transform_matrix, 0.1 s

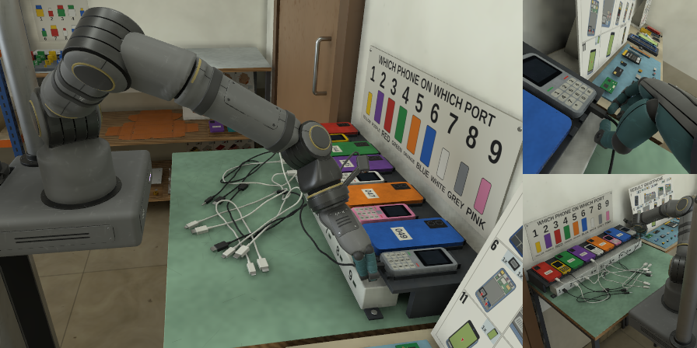R 540 -293 64, 36 2 -93, 3 -100 -1, 4, tips 14 27 91, 15 52 92, 5 36 62. Base. Camera 297 -776 502, 14 88 -46, 99 -15 1
matrix: 0.933 0.025 0.360 0.540 0.021 -1.000 0.015 -0.293 0.360 -0.007 -0.933 0.064; gripper: 0.004; thumb: 0.014 0.027 0.091; index: 0.015 0.052 0.092; middle: 0.005 0.036 0.062
base: 0.000 0.000 0.000

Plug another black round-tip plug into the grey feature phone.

matrix: 0.926 0.016 0.376 0.531 0.014 -1.000 0.010 -0.292 0.376 -0.004 -0.927 0.063; gripper: 0.001; thumb: 0.014 0.030 0.091; index: 0.015 0.047 0.092
